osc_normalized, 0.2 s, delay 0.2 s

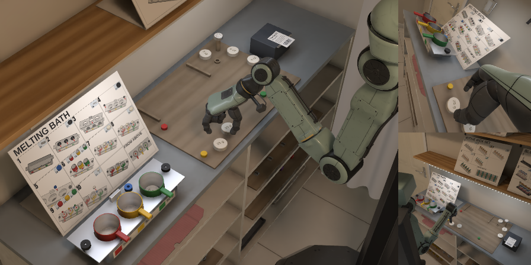R 465 -204 86, 0 0 -100, 100 0 0, 36, tips 19 18 149, 20 94 150, 8 53 90, -14 48 80. Base. Camera 479 1081 1422, 3 -69 -72, -100 -4 0

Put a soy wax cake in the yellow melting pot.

[-0.005, -0.001, -0.116, 0.000, 0.000, 0.000, 0.38, 0.000, 0.000, 0.000, 0.000, 0.000, 0.000, 0.000, 0.000, 0.000, 0.000, 0.000, 0.000, 0.000, 0.000, 0.000]
